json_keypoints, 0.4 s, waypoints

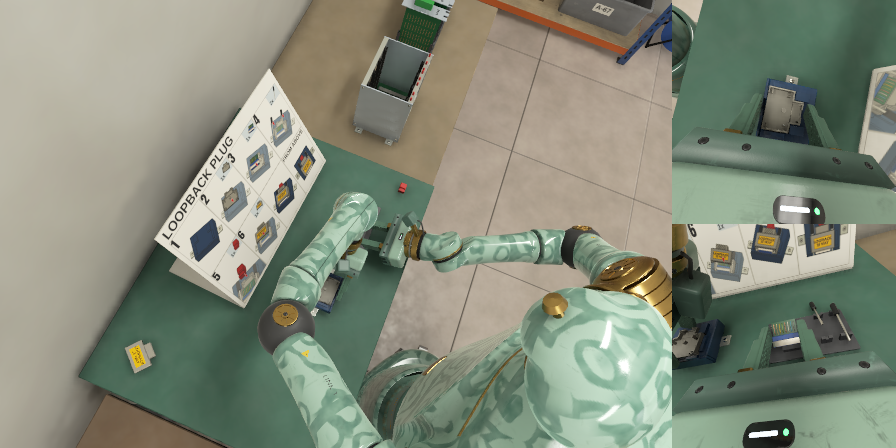R 477 -84 31, 79 46 -41, 50 -86 1, 36. L 416 64 38, -30 51 -81, 86 50 0, 59. Base. Camera 251 279 1075, 24 -29 -93, -61 -79 9
{"right": {"points": [381.8, -139.2, 80.1, 462.5, -60.3, 30.8, 490.5, -108.5, 31.1]}, "left": {"points": [451.8, 3.2, 134.9, 450.1, 83.8, 37.6, 381.9, 44.2, 37.9]}, "base": [0.0, 0.0, 0.000]}

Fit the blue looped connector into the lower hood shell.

{"right": {"points": [381.8, -138.2, 81.4, 465.0, -64.3, 31.0, 487.9, -103.8, 31.4]}, "left": {"points": [452.2, 6.0, 139.7, 452.0, 87.7, 42.3, 379.2, 45.1, 43.1]}, "base": [-0.1, 0.3, 0.000]}
